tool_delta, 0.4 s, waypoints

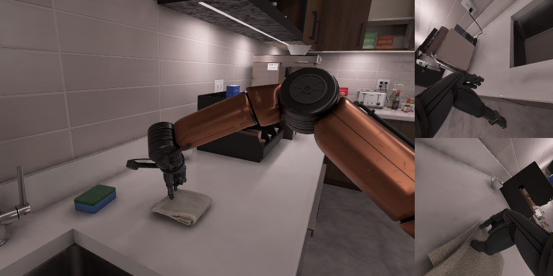R -86 340 620, 2 100 6, 13 -6 99, 17, tips 13 18 104, 13 60 106, 5 37 62, -8 33 55. L -83 251 -141, 0 100 0, 96 0 28, 81, tips 13 10 103, 18 -89 104, 3 -89 105, -11 -90 102. Camera 372, 1 28 96, 100 -3 0

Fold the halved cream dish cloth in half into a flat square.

R500502506500500500488t500508501i500491500m500500501r500500500 L500500500
